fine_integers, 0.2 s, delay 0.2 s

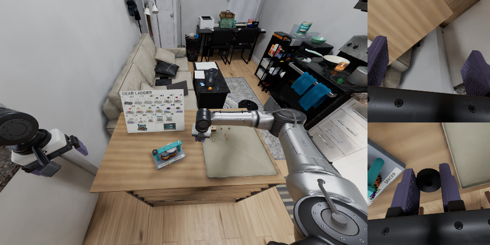R 454 -369 149, 0 -1 -100, -76 -66 0, 28. L 585 137 376, 0 0 -100, 0 100 0, 94. Base. Head -40 50. Camera 219 -49 751, 49 -41 -77, -64 -77 0
45433,-36898,14898,28523,-13010,90,2803,58503,13680,37558,10,-31413,-7,9400,0,0,0,-6971,8725

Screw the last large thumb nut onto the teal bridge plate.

49668,-28536,16300,29958,-9373,63,7,58507,13687,37563,8,-31414,2,9400,3,0,0,-6957,8724
